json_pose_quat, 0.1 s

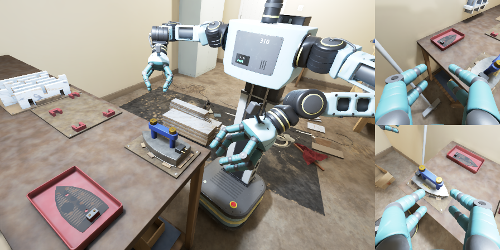R 468 -189 205, 49 50 -72, 76 -65 6, 45, tips 19 -30 131, 19 31 131, -19 30 131, -19 -30 131. L 563 199 180, 72 -40 -57, -48 -88 0, 39, tips 19 28 131, 19 -28 131, -19 -28 131, -19 28 131. Base. Camera 866 359 491, -60 -57 -57, -71 70 5
{"right": {"position": [0.468, -0.189, 0.205], "rotation": [0.132, -0.836, -0.399, -0.353], "gripper": 0.045, "thumb": [0.019, -0.030, 0.131], "index": [0.019, 0.031, 0.131], "middle": [-0.019, 0.030, 0.131], "ring": [-0.019, -0.030, 0.131]}, "left": {"position": [0.563, 0.199, 0.180], "rotation": [0.115, 0.859, -0.221, 0.447], "gripper": 0.039, "thumb": [0.019, 0.028, 0.131], "index": [0.019, -0.028, 0.131], "middle": [-0.019, -0.028, 0.131], "ring": [-0.019, 0.028, 0.131]}, "base": [0.000, 0.000, 0.000]}

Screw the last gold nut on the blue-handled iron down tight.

{"right": {"position": [0.460, -0.210, 0.208], "rotation": [0.169, -0.829, -0.350, -0.402]}, "left": {"rotation": [0.115, 0.860, -0.221, 0.446]}}
